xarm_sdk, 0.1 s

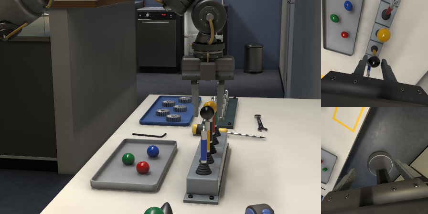R 457 19 272, 0 0 -100, 0 -100 0, 110. L 583 542 164, 0 0 -100, 64 77 0, 40. Camera 1467 -195 456, -80 55 -24, 57 82 -1
right.set_servo_cartesian([456.7, 18.7, 272.2, 180.0, 0.0, 0.0])
right.set_gripper_position(850)
left.set_servo_cartesian([583.2, 541.7, 164.1, 179.9, -0.1, 140.1])
left.set_gripper_position(308)

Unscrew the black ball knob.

left.set_servo_cartesian([582.9, 540.8, 164.3, 179.9, -0.1, 109.7])
